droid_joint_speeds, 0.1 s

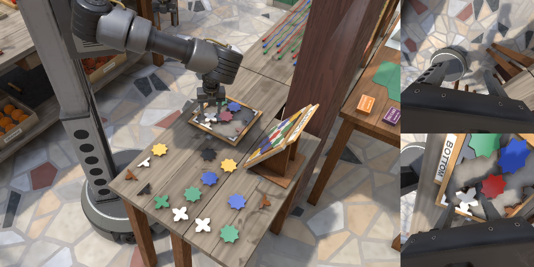R joints 70 18 -114 94 -61 -21 -99, 431 -142 864, 0 0 -100, 99 -10 0, 60. L joints 79 64 -111 131 -68 -23 45, 319 379 983, 0 0 -100, 95 -30 0, 80. Torso joints 914. Base. Camera 192 -1136 1879, 13 65 -75, 98 -19 0

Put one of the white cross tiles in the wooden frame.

[-0.06, -0.02, -0.02, -0.10, 0.07, -0.01, -0.08, 0.46, 0.00, 0.00, 0.00, 0.00, 0.00, 0.00, 0.00, 0.28, -0.001, 0.000, 0.000, 0.00]
